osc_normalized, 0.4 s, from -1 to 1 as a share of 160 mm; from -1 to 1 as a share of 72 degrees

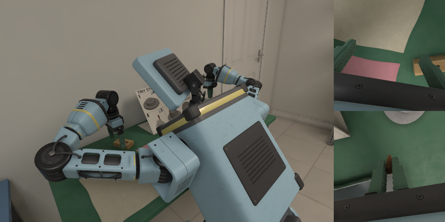R 488 -519 919, 0 0 -100, 1 -100 0, 11. L 412 274 950, 0 0 -100, 100 -3 0, 110. Base. Camera -323 544 1395, 72 -57 -40, -65 -76 -9

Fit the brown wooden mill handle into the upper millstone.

[0.100, -0.067, 0.000, 0.000, 0.000, 0.000, 0.99, 0.000, 0.000, 0.000, 0.000, 0.000, 0.000, -1.00, 0.000, 0.003, 0.000]
